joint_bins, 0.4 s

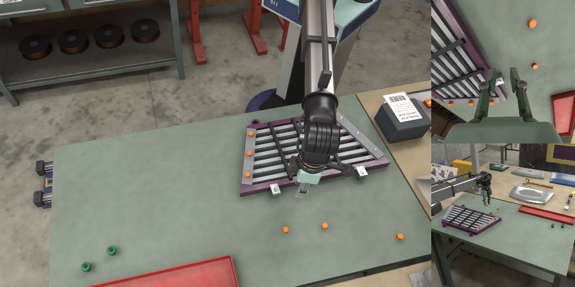R joints -37 90 162 162 0 -90 -90, 680 466 89, 0 0 -100, 81 59 0, 28. Torso joints 680. Base. Camera 1166 628 965, -40 -40 -82, -70 71 -1

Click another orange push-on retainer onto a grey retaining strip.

116 123 147 147 128 133 140 74 128 128 128 128
